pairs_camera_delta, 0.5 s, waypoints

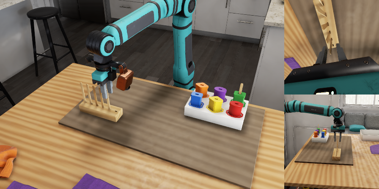R -144 -7 1117, 3 81 59, 44 -54 72, 30. Camera 1652, -4 -81 -59

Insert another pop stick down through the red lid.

position x=+0 y=-8 z=-6 rotation rx=+0.0 ry=-0.1 rz=+0.1 grip=-30
